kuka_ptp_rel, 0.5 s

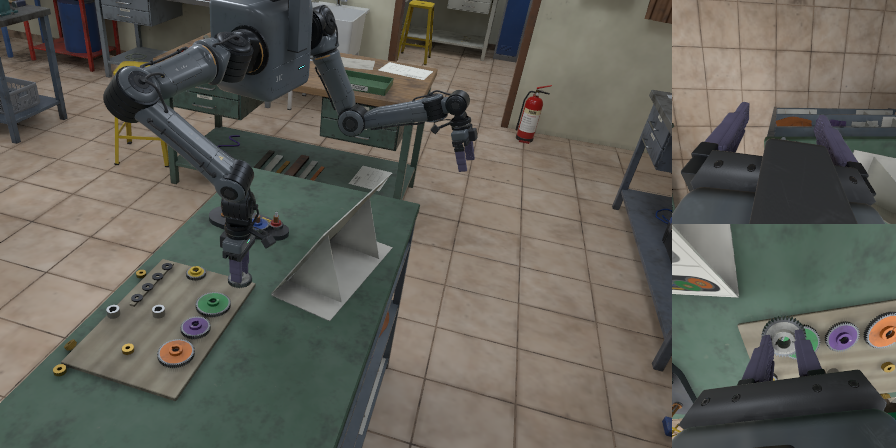R joints 68 97 -110 118 -51 -16 -85, 230 -490 124, 0 -1 -100, 19 -98 1, 31. L joints 24 0 11 92 -7 -96 -3, 609 310 226, 34 0 -94, 0 -100 0, 94. Torso joints 612. Base. Camera 893 -1449 1031, -33 78 -54, 90 43 8

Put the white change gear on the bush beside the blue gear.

R: PTP_REL {A1 0.50, A2 -15.28, A3 -3.91, A4 13.19, A5 -4.71, A6 -14.22, A7 -16.38}
R: GRIP(0.0)
L: PTP_REL {A1 -0.01, A2 0.02, A3 0.00, A4 -0.13, A5 0.00, A6 0.15, A7 0.00}
SET_torso({t1 1.0})
